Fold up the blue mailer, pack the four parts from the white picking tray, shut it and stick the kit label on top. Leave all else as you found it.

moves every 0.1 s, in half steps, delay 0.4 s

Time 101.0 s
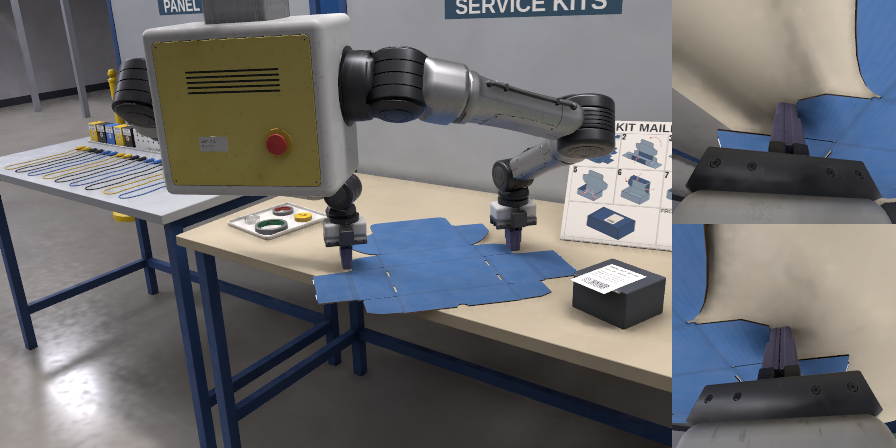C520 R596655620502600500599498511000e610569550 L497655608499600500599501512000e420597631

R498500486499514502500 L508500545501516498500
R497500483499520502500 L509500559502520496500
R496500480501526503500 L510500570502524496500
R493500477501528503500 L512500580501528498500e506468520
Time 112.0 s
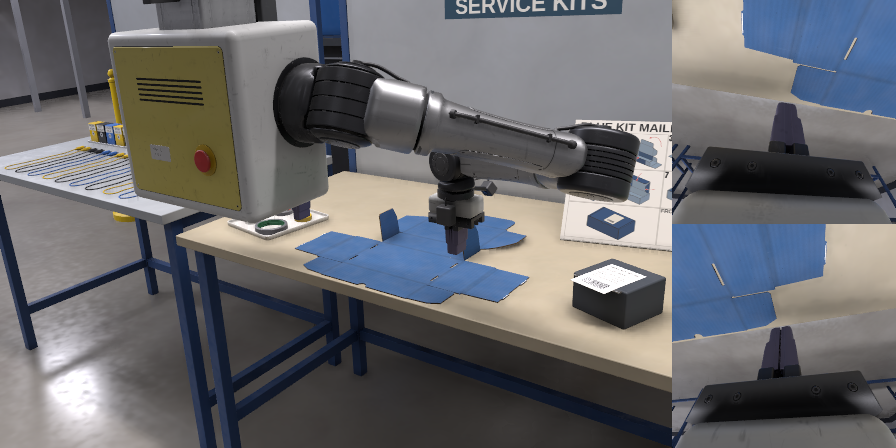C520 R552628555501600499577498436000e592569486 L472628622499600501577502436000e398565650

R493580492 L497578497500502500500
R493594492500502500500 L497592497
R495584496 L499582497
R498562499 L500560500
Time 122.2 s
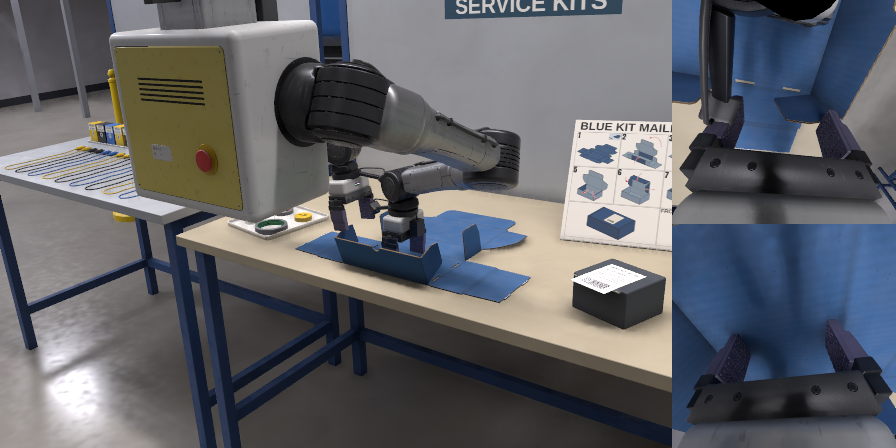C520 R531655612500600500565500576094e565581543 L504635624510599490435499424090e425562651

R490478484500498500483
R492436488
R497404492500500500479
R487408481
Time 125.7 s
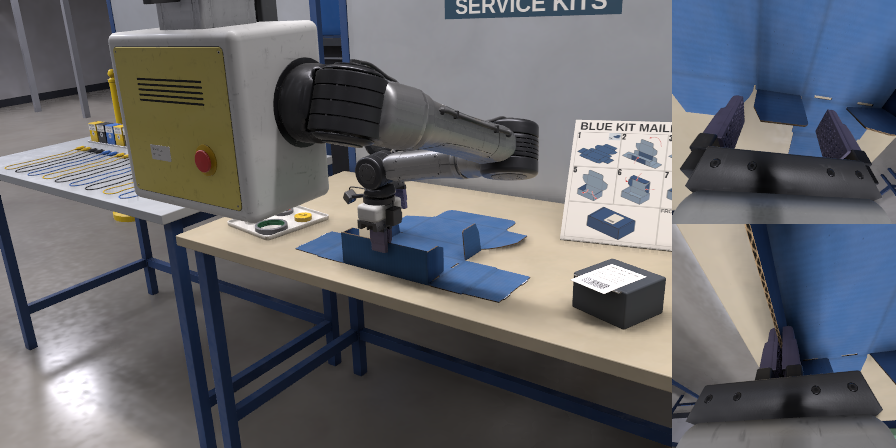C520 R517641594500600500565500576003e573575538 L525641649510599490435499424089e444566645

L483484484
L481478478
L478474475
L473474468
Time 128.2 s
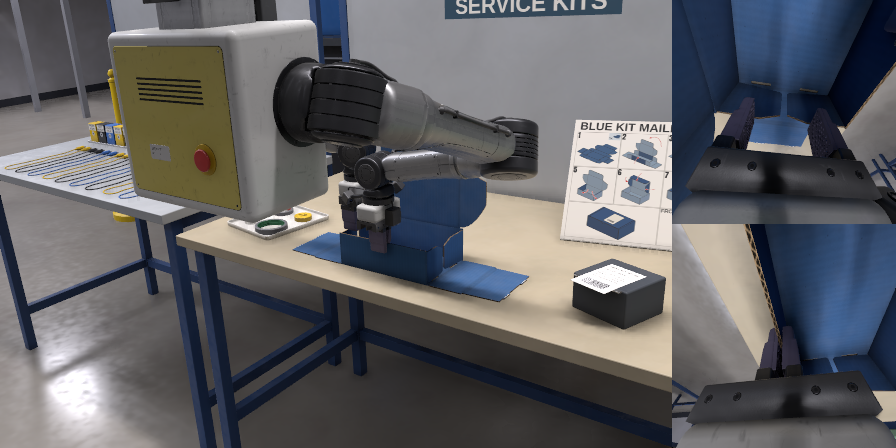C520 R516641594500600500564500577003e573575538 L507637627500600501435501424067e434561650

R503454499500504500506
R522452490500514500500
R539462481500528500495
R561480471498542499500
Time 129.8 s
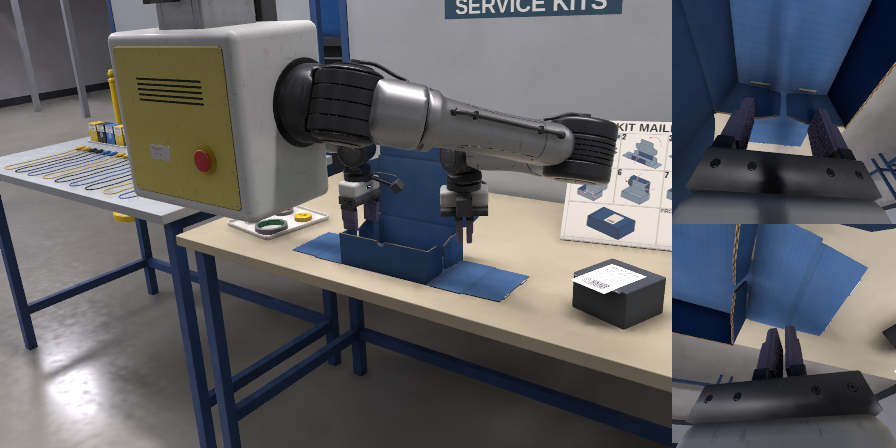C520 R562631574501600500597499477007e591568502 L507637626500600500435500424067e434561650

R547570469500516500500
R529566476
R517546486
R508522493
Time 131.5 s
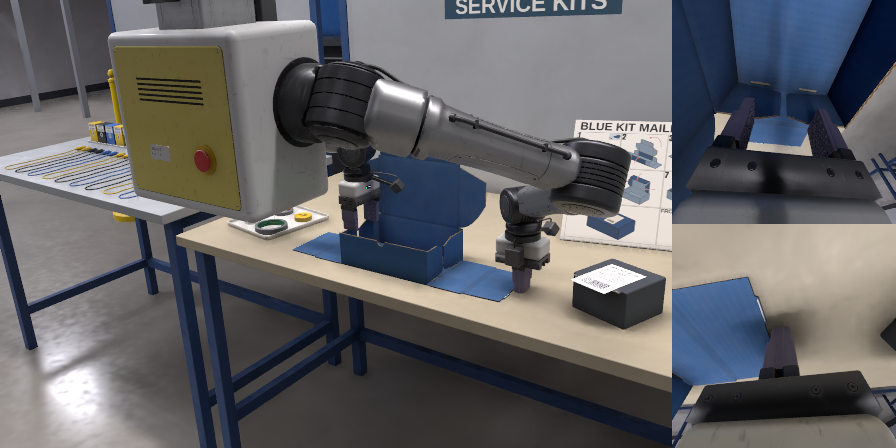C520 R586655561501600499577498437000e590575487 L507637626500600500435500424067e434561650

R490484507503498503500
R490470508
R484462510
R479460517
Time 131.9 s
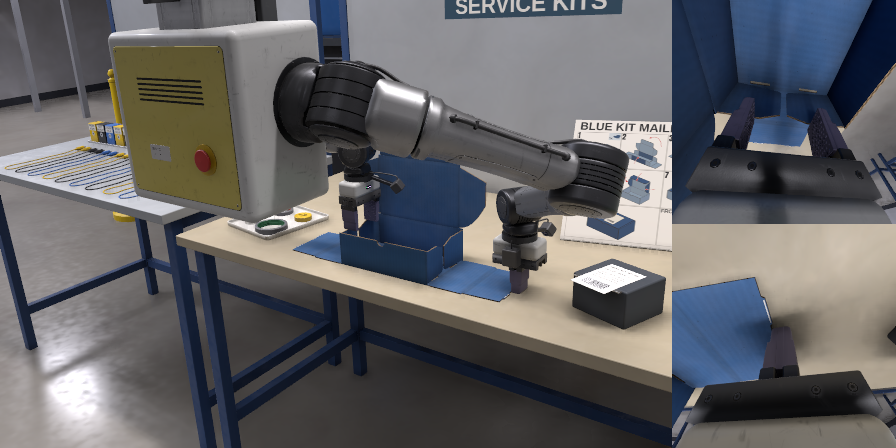C520 R585655563502600499577498436000e590576489 L507637626500600500435500424067e434561650

R473460521501500503510
R470462522
R468466523502500501526
R464472526
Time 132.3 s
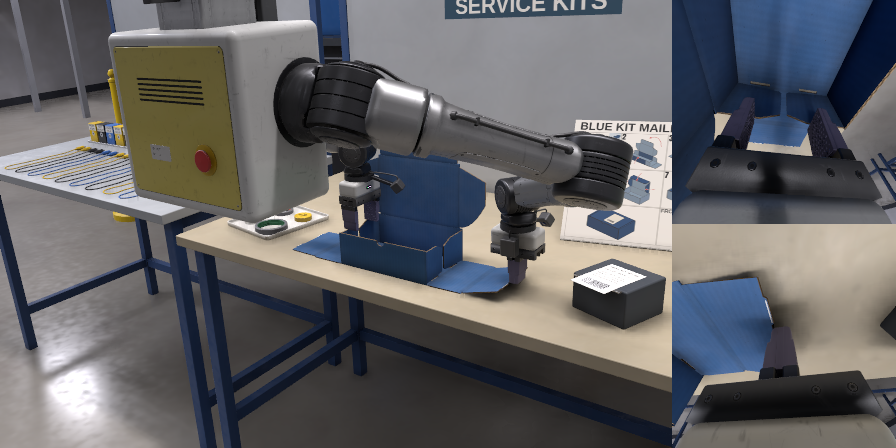C520 R584649563501600499577499437000e591573488 L507637626500600500435500424067e434561650

R462480527503498503540
R457498531503498503534
R458506529500500500539
R463514525500500500500
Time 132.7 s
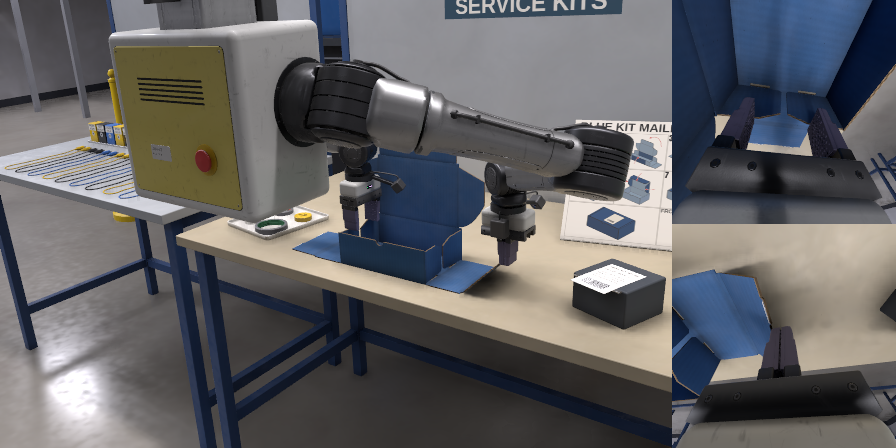C520 R580640567501600499577498436005e592570490 L507637627500600500435500424067e434561650

R469522519500500500522
R492524503e497504512
R513524486
R526526477
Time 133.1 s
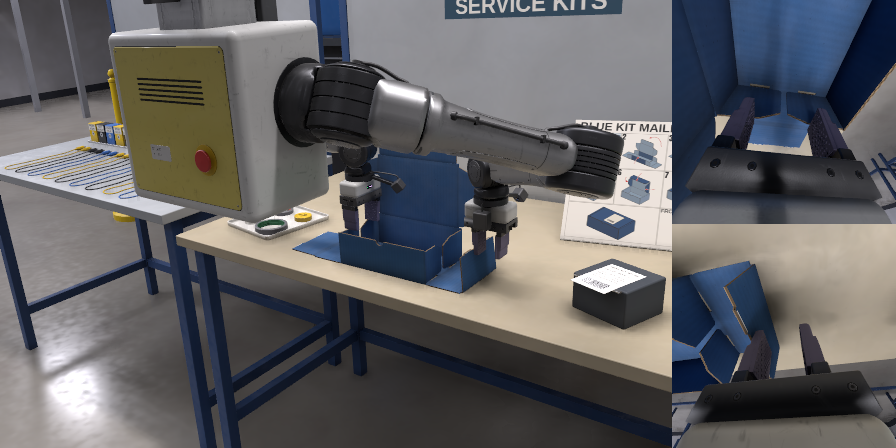C520 R572639574500600500577500437042e591572496 L507637627500600500435500424067e434562650

R524532476
R521538479
R516540483
R507526490
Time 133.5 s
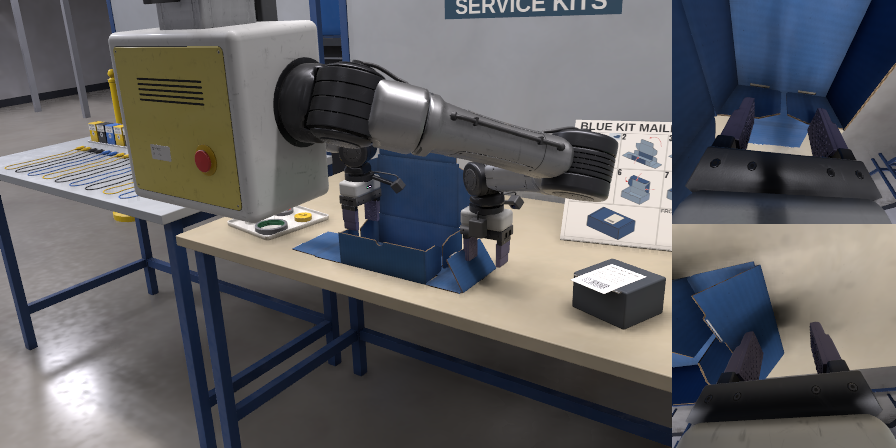C520 R571644574500600500577500437060e590573499 L507637627500600500435500424067e434562650

R500510496 L493522497
hold
hold
hold
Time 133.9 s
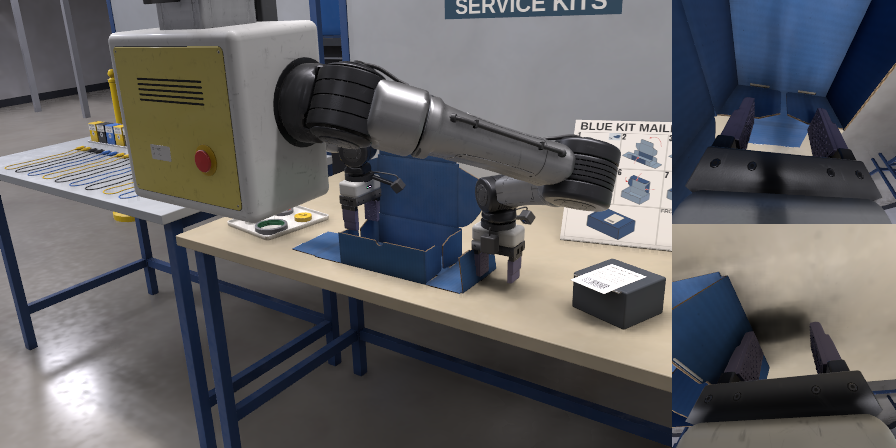C520 R576651570500600500577500437060e589575495 L507637627500600500435500424067e434562650

hold
hold
R495502498
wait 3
R499514497
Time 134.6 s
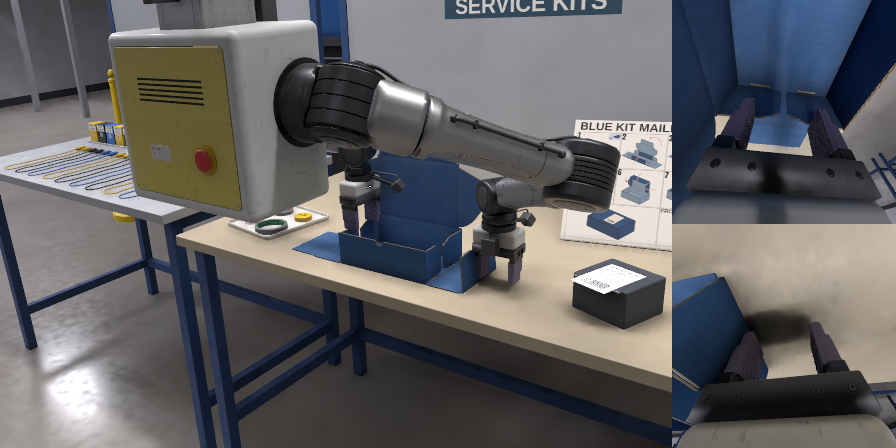C520 R576652570500600500577500437060e589576495 L507637627500600500435500424067e434562650

R499522497501500503497
R496510500506500507500
R492490503511498514500
R489484504517498521497
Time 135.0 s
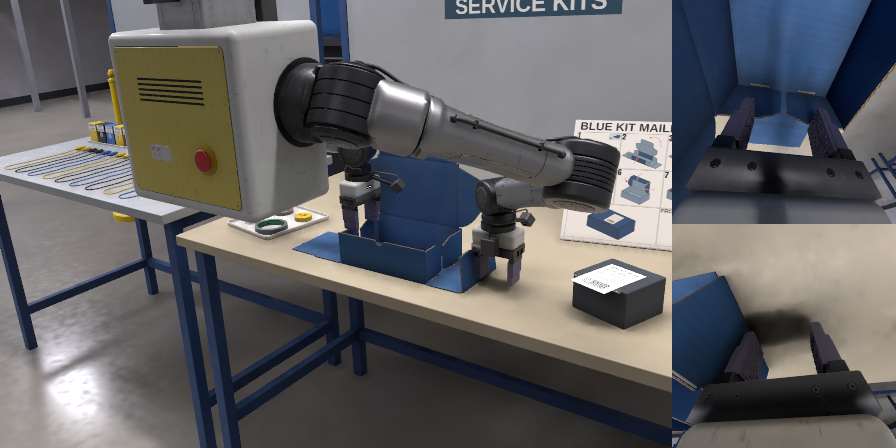C520 R576652570500600500577500437059e589576495 L507637627500600500435500424067e434562650

R487486505522500525500
R486488507523500528500
R485490509522500530497
R482490510524500529500
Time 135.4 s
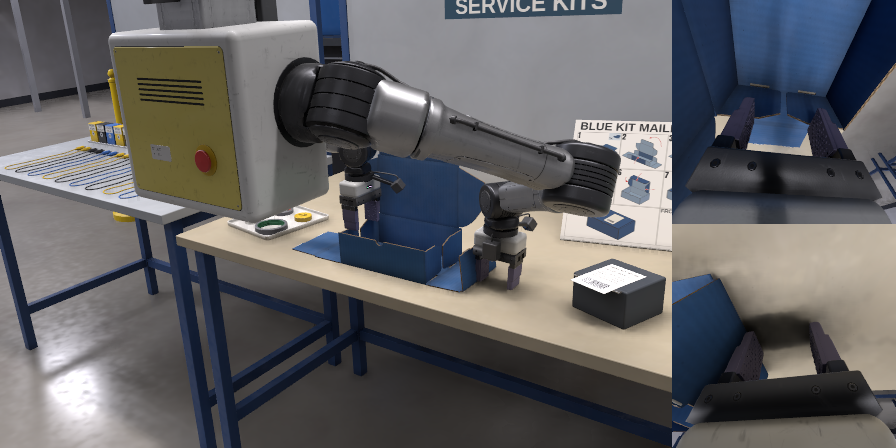C520 R575653570495600504577507437056e589577493 L507637627500600500435500424067e434562650

R482488511524500529500
R478490514523500528500
R477490516523500528500e494514489
R475490517524500529500e492516490
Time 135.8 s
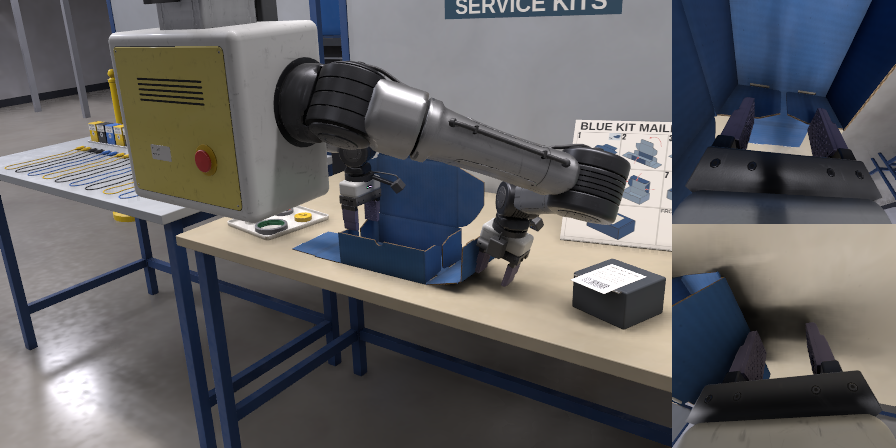C520 R574651572475595520573532440051e589578486 L507637627500600500435500424067e434561650

R475492517523500528500
R472490518515500520500
R470486522507500510500
R467484525503500503500
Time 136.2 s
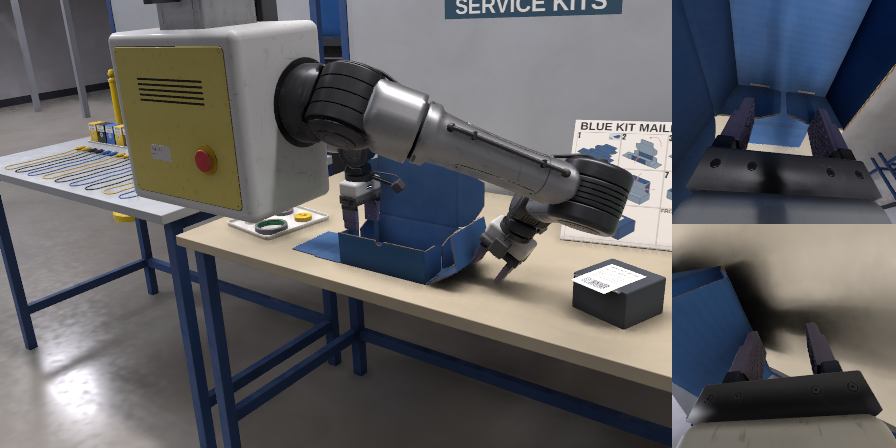C520 R571647574457583535564556447051e588580481 L507637627499600500435500424067e434561650

R465484524501500503500
R465484524
R468482523
R469482519
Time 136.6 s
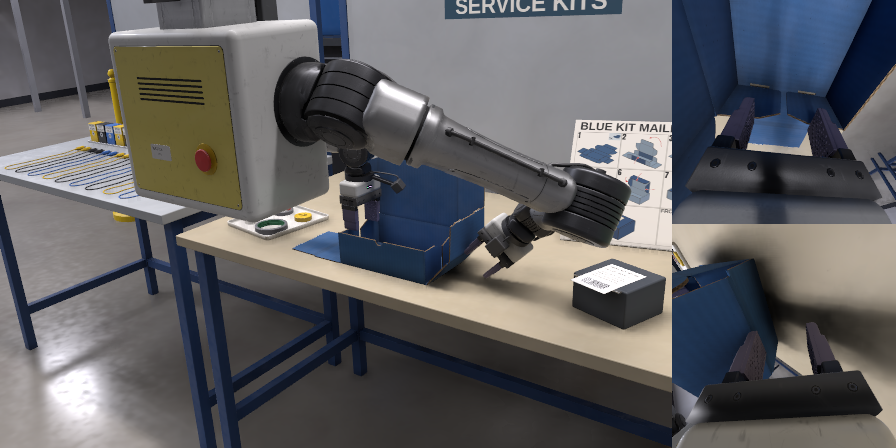C520 R566644578446571545555571455052e586583480 L507637627499600500435500424067e434561650

R472482518
R469486521496498494500
R462494527490498489503
R456500529487498485500
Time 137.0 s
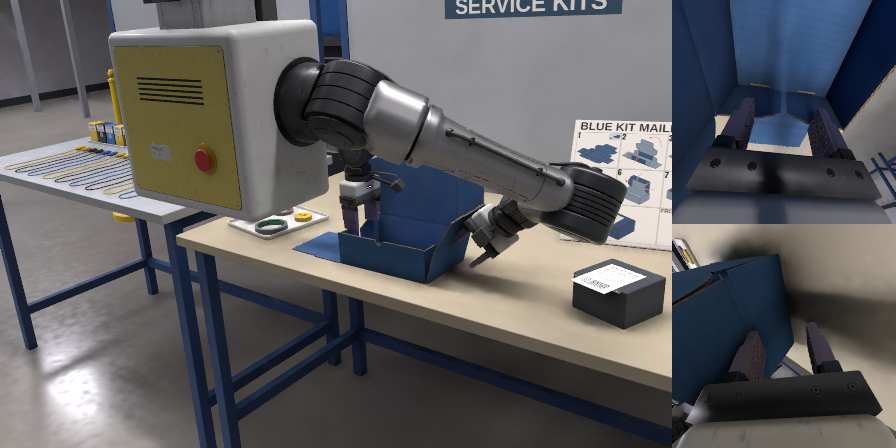C520 R560640583445570546554572456052e586583484 L507637627500600500435500424067e434561650

R455504526485498484500 L493522492496502500500
R454512525485498484500e501490557
R454516525485498484497
R470514517485498480500
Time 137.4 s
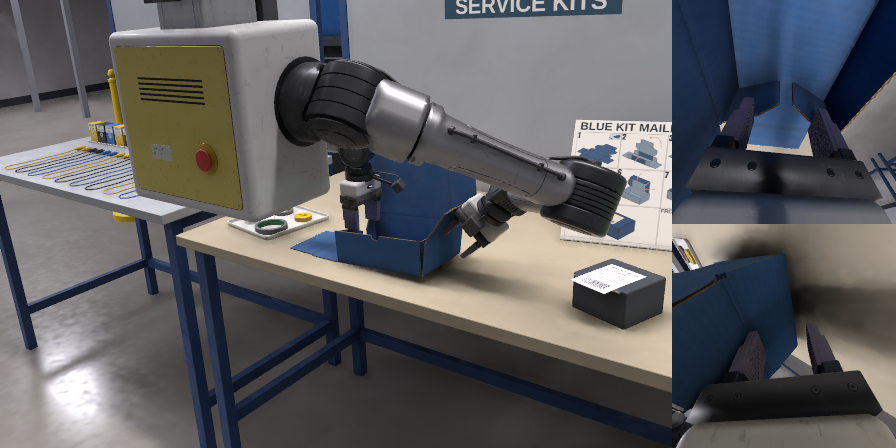C520 R556636587447573544556569454052e587582487 L507637627499600501435500424069e434561650

R481512509481498478500
R482516505477500474500
R489512506475500469497
R498506504476500470500
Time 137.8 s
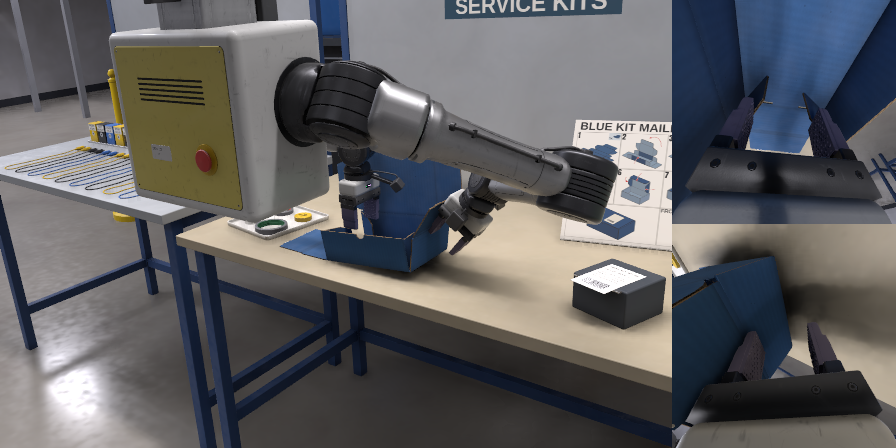C520 R550637591454580538562560449054e587580495 L507636629500600503436502423069e434561650

R503510497476500471497
R502512495476500471500
R505512494476500471497
R505516494479500473500
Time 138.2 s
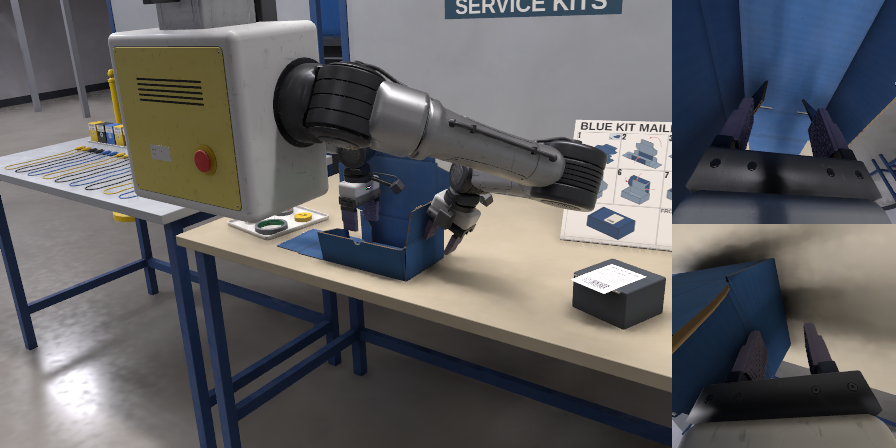C520 R548639592468591526571541443047e587577504 L507637628500600502435501424068e434562650

R502522495483500479497
R501528494489500486500
R501530492493500490497e492502518
R502528490493500492500e493502516
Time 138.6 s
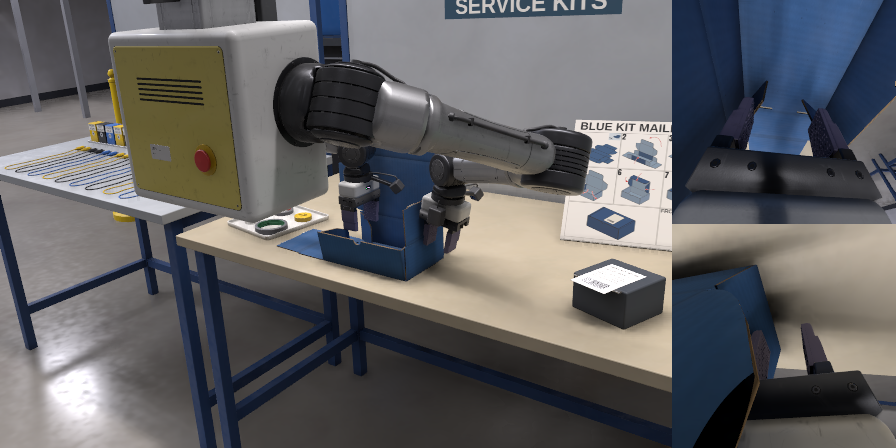C520 R549641592488599509577515438041e585575514 L507637628500600501435501424068e434562650

R505524489492500490500
R506524483484500482500
R506524476478500477500
R504524476479500478500
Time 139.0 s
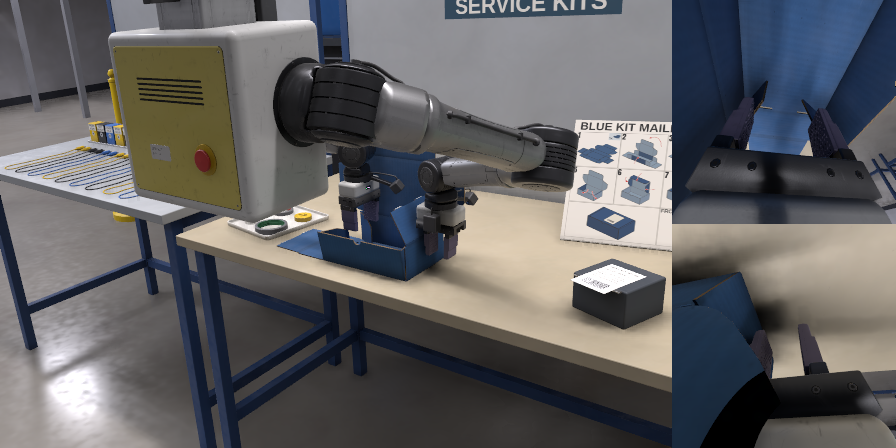C520 R549646592500600501577501437035e583575520 L507637628500600501435501424068e434562650

R504526476484500482497
R501528478488500488500
hold
hold
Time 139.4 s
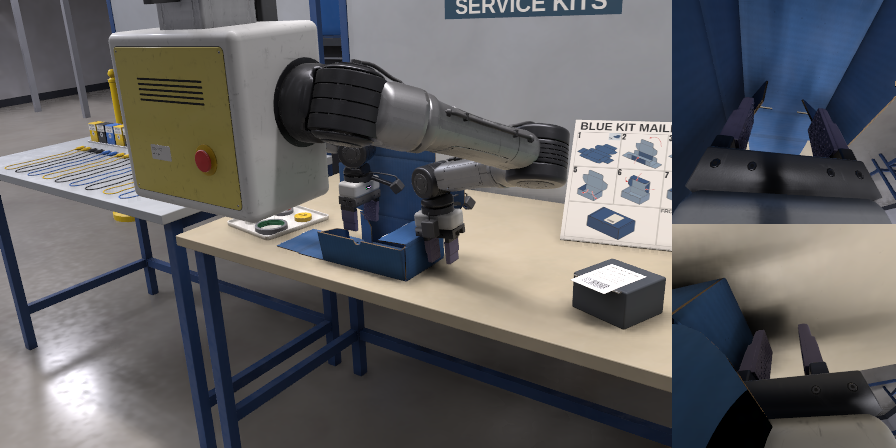C520 R551648590510599492577487437035e581575525 L507637628500600501435501424068e434562650

R500532480491500491497
R501530478491500491497
hold
R500530480493500492497
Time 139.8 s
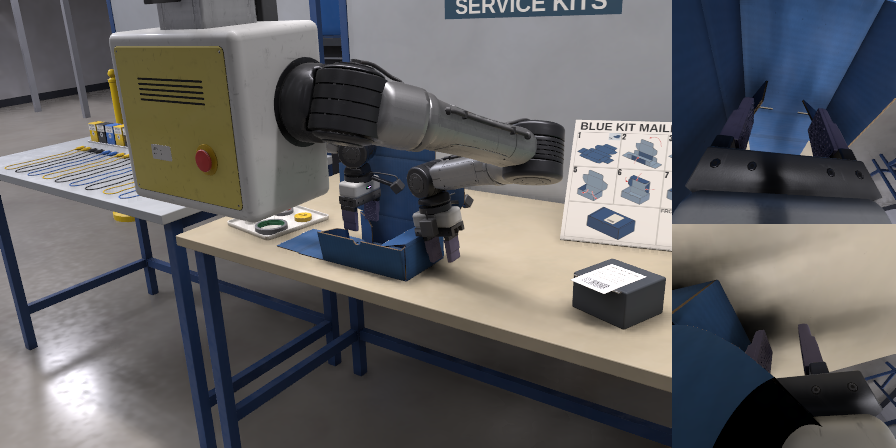C520 R551647590515598488576481438035e580575527 L507637628500600501435501424068e434562650

hold
R498530479491500491497
hold
R498530479491500491497
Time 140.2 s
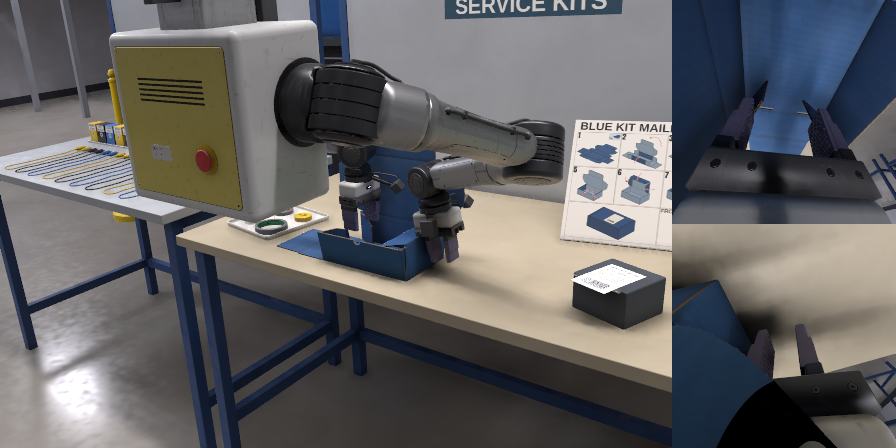C520 R551647590515598488576481438029e580575527 L507637628500600501435501424068e434562650

hold
R500530480493500492497
hold
R500530480491500491497
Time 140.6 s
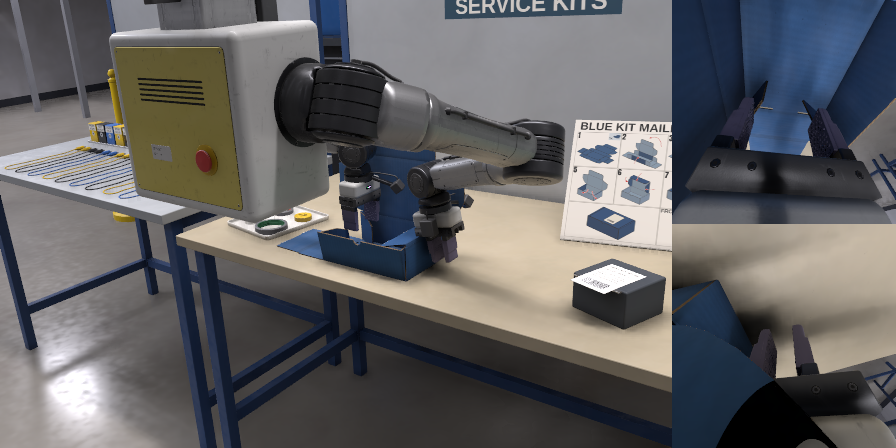C520 R551647590515598488576481438023e580575527 L507637628500600501435501424068e434562650

hold
R500530480491500491497
hold
R500530480493500492497
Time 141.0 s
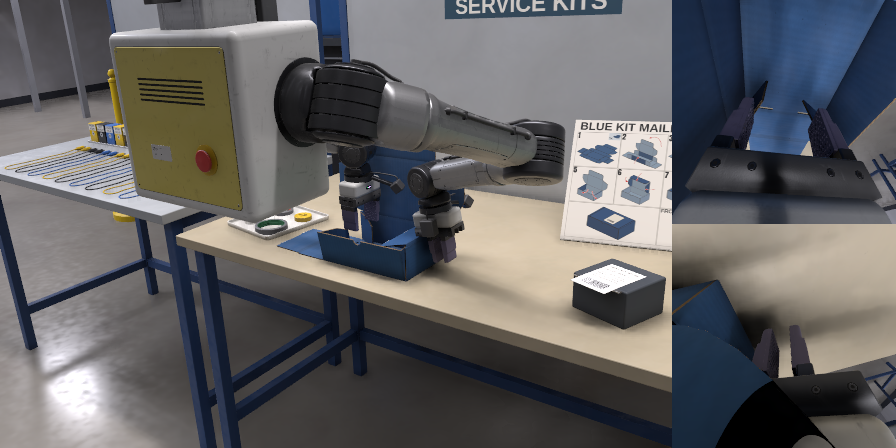C520 R551648590515598488576481438017e580575527 L507637628500600501435501424068e434562650

hold
R498530479491500491497
hold
hold
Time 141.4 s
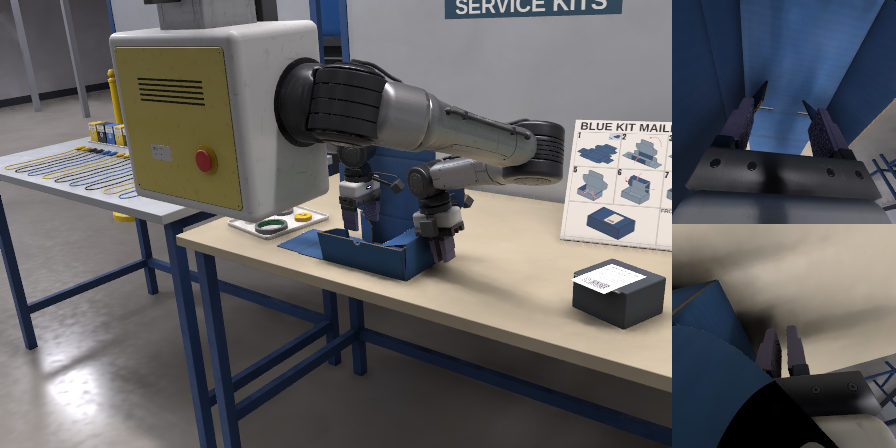C520 R551647590515598488576481438011e580575527 L507637628500600501435501424068e434562650

hold
hold
hold
L492498488e502492501
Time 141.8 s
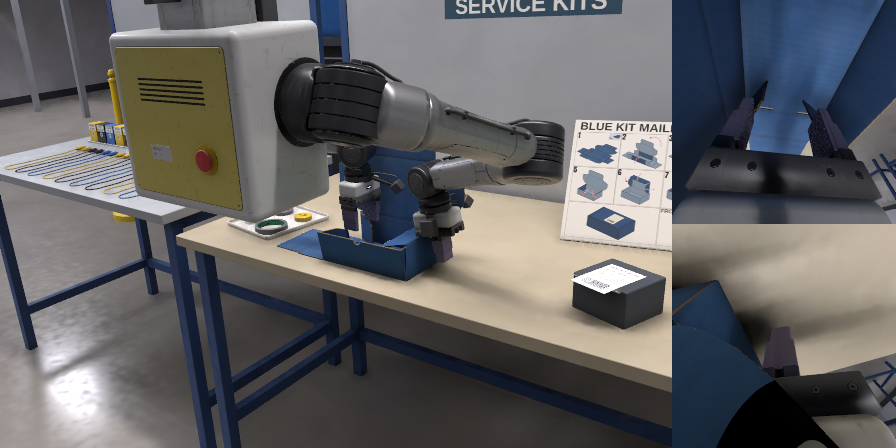C520 R551647590515598488576480438000e580575527 L507637628500600501435501424068e434562650

L490480489
L479476504
L460482521
L447494531497498501500
L446504528
L462518516
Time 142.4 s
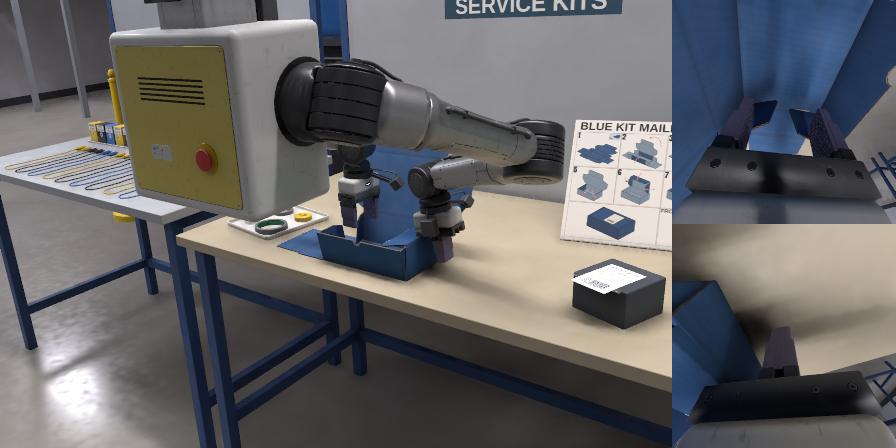C520 R552647589515598488576480438000e580574527 L506634627500600500435499424068e434560650

L479530504
R497532481 L487532494
L487530490
L488532488
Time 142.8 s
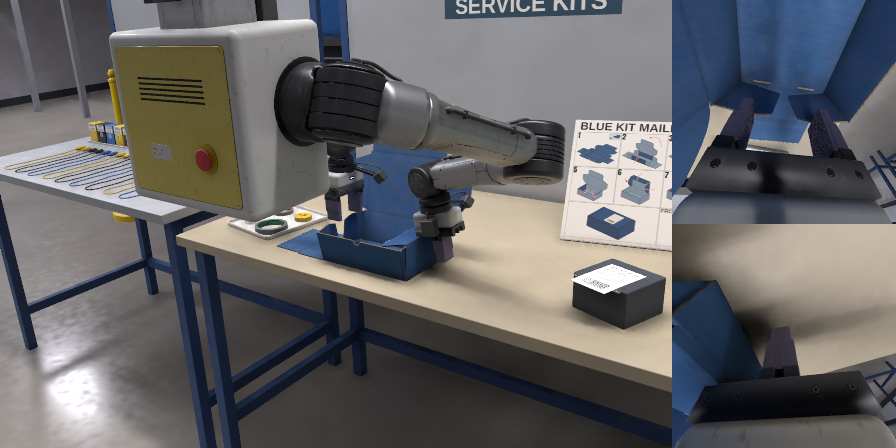C520 R552647590515598488576481438000e580574527 L497633634500600499436499424068e423558652

hold
hold
hold
L491518491
